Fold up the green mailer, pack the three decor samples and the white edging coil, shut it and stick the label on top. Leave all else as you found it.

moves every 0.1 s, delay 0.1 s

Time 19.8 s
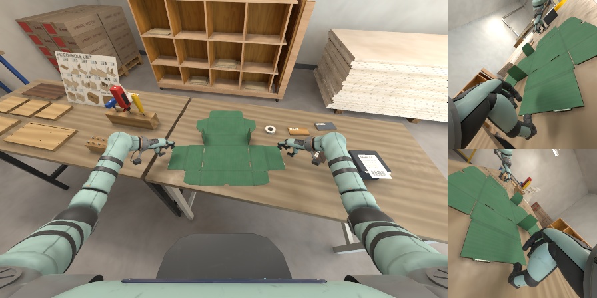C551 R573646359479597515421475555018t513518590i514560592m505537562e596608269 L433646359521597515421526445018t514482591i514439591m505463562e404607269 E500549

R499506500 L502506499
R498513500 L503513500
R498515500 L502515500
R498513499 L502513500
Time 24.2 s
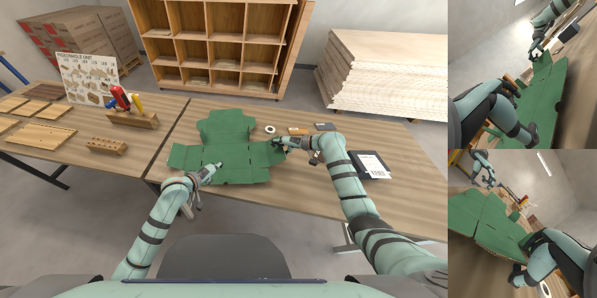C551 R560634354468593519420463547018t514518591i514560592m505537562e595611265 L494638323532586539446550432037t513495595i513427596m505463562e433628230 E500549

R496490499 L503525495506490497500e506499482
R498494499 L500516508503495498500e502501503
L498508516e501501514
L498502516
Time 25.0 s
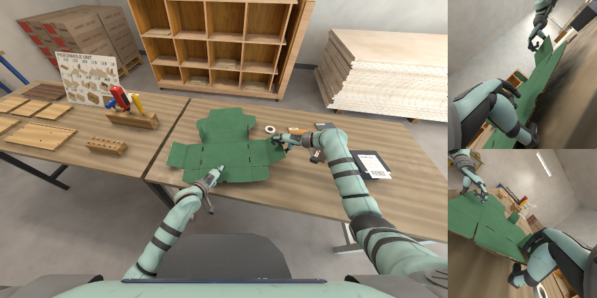C551 R559631354468593519420463546018t514518591i514560592m505537562e596610266 L496648327530582549458557430037t513495595i513427596m505463562e437628226 E500549

L499499499
hold
hold
L498499499
hold
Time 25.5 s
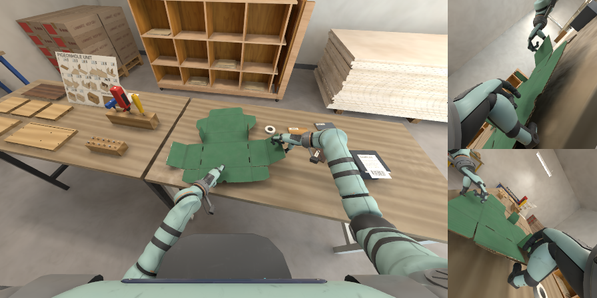C551 R559631354468593519420463546018t514518590i514560592m505537562e596610266 L496648327530582549458557430037t513495595i513427596m505463562e437628226 E500549

Rt499500501 L499499499
hold
hold
R502514499
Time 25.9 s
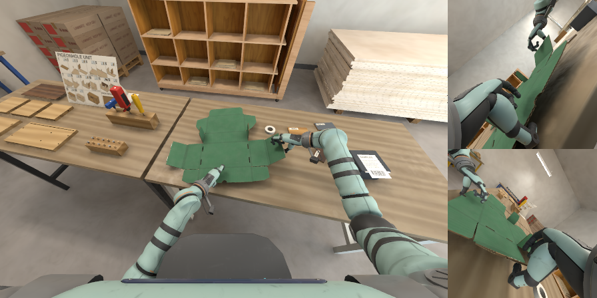C551 R559631354468593519420462546018t513518591i514560592m505537562e596610266 L496648327530582549458557430037t513495595i513427596m505463562e437628226 E500549

R506530499
R513532499
R519525499t501500500
R517504502
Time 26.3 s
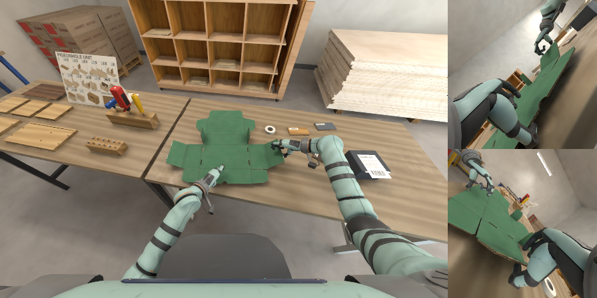C551 R564643354467593519420462546018t513518591i514560592m505537562e594612265 L496648327530582549458557430037t513495595i513427596m505463562e437628226 E500549

R511482505500500499500
R493469508498498495500e505490514
R474465511495496491500e499487522
R460470512494495489500
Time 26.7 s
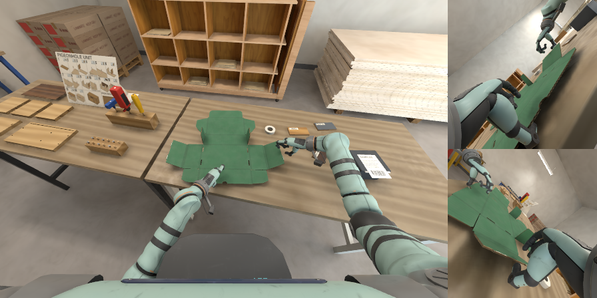C551 R566637356470594517418465546018t514518591i514560592m505537562e596609269 L496648327530582549458557430037t513495595i513427596m505463562e437628226 E500549

R452480510494493488500
R449493506495492489500
R448503503497491491500
R447510501498490492500
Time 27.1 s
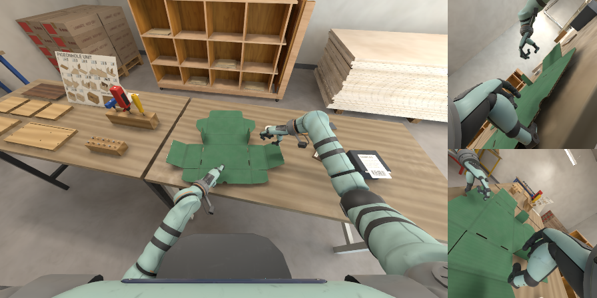C551 R547629360485599506409484539018t514518591i514560592m505537562e591602281 L496648327530582549458557430037t513495595i513427596m505463562e437628226 E500549

R447513500498491493500
R447514499498491493500 Lt500501500
R451513499498491493500
R470508499499494496500 Lt500501501
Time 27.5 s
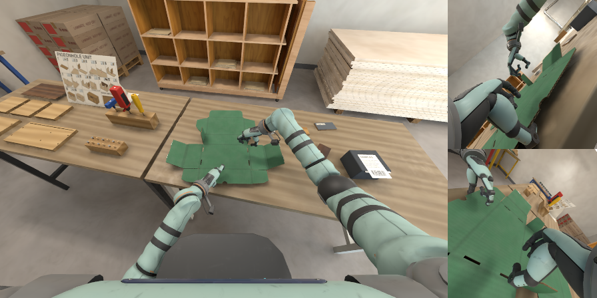C551 R522636361498600501403498524018t514518591i514560592m505537562e572599292 L496648327530582549458557430037t513495595i513427596m505463562e437628226 E500549

R490501499
hold
hold
Lt500501500
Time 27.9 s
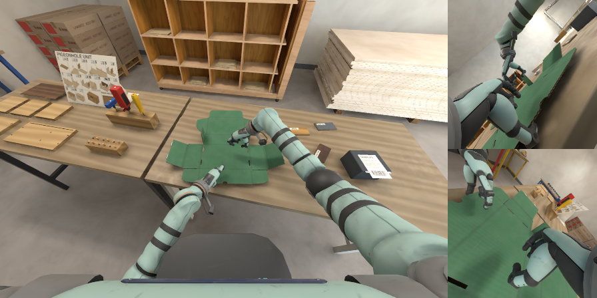C551 R517638361500600500402500521018t514518591i514560592m505537562e571598293 L496647327530582549458557430037t513495596i513427596m505463562e438628226 E500549

hold
Ri500501502m500500501
Rt500496506i500507508m499501510
Rt500486513i501518513m499508527 Lt500501499
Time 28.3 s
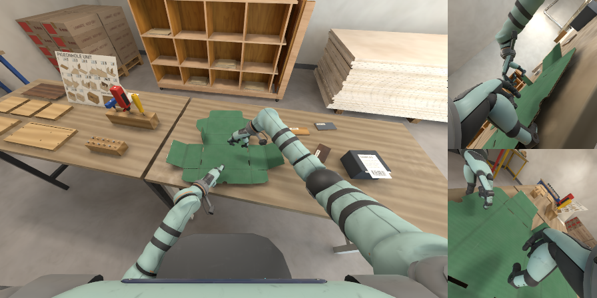C551 R517638361500600500402500521018t514518591i514561592m505537562e571598293 L496647327530582549458557430037t513495596i513427596m505463562e437628226 E500549

Rt499476512i502523510m498532539
Rt500476506i504519504m499550532
Rt499485501i502509501m499545517
Ri502505499m500526503
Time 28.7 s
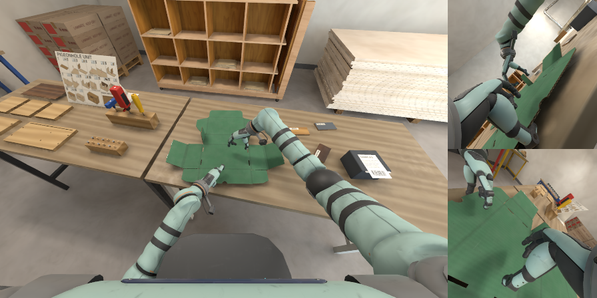C551 R517638361500600500402500521073t514494604i516586605m503572605e571598293 L496648327530582549458557430037t513495595i513427596m505463562e437628226 E500549

Rt499497499m500510499
hold
Rm500502500
hold
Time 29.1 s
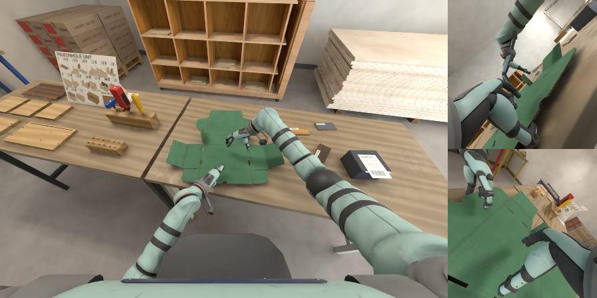C551 R517638361500600500402500521081t513490603i517587605m503589605e571598293 L496648327530582549458557430037t513495595i513427596m505463562e437628226 E500549

hold
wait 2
R500504499t500507502i500499500m500497500
R499510499t500511502i500493500m500492500 Lt500500501
R499511499i500490500m500488500
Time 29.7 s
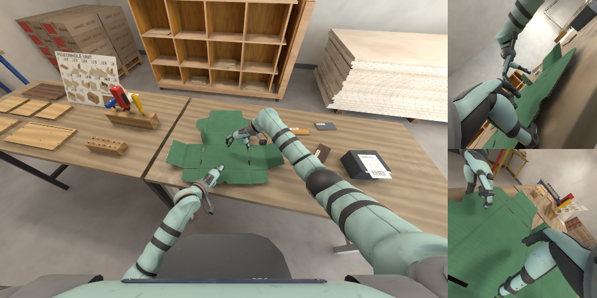C551 R517639361500600500402500521081t512490603i517586605m503589605e570598293 L496648327530582549458557430038t513495595i513427596m505463562e437628226 E500549

R500511499m500489500
R500511499t500504500i501498499m500495500
R500511499t500503500i500499500m500497500
R500512499t500501500i500498500m500499500
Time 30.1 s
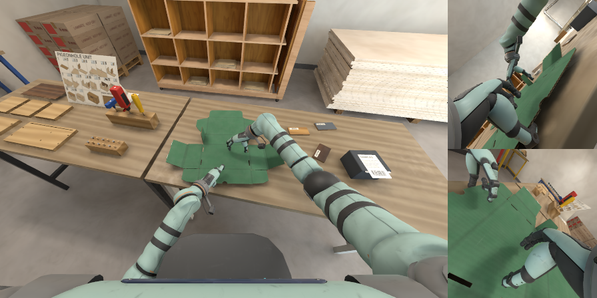C551 R517645361500600500402500521063t513501605i518576605m503577605e568600292 L496647327530582549458557430037t513495596i513427596m505463562e437628226 E500549

R500513499t500510500i500492500m500495499
R499513499t500501500i500499500m500499500
R500513499t500508500i500496500m500497500
R501512498t500513500i500495500m500497500 Lt501501499
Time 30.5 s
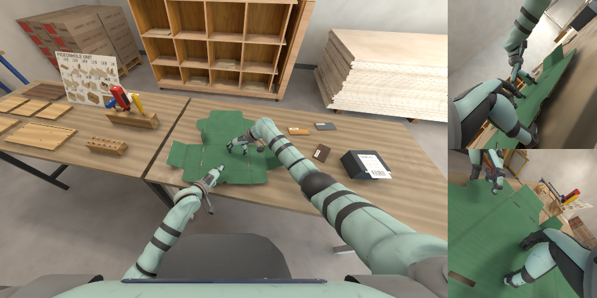C551 R516650361500600500402499521059t513502605i518572605m504574605e567600293 L496648327530582549458557430037t512495596i513427596m505463562e437628227 E500549

Rt500510500i500498500m500499500
R501512499t501508500i500499500
Rt501507500i500500501m500500501
Rt501505501i500501501m500501501 L499498501
